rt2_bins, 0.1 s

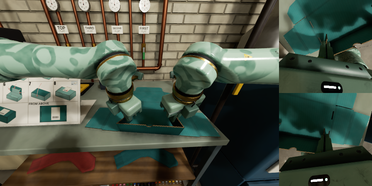R 548 -96 914, 31 -1 -95, 39 -91 14, 2. L 536 74 917, 32 -1 -95, -64 -74 -20, 2. Base. Head 5 28. Camera 279 8 1155, 88 8 -47, 9 -100 0

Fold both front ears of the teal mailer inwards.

0 125 132 127 119 129 156 255 130 132 129 120 129 153 255 128 128 128 128 128
